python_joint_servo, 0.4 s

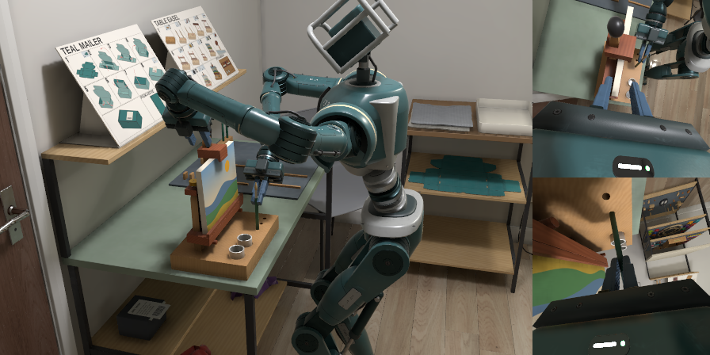R joints 97 5 -112 114 -135 21 -129, 290 201 138, -1 80 -59, -100 -1 -1, 8. L joints -16 108 34 92 -37 96 109, 381 358 366, 1 -58 -82, -100 0 -1, 32. Torso joints 372. Base. Camera -198 1585 835, 29 -87 -39, -95 -30 -3
right.servo_j([1.686, 0.082, -1.951, 1.985, -2.362, 0.368, -2.247])
right.gripper.move(0.008)
left.servo_j([-0.274, 1.889, 0.593, 1.598, -0.640, 1.675, 1.894])
left.gripper.move(0.032)
torso.move(0.372)
base.move(0.000, 0.000, 0.000)

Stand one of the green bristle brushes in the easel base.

right.servo_j([1.652, 0.081, -1.957, 1.973, -2.389, 0.373, -2.252])
right.gripper.move(0.000)
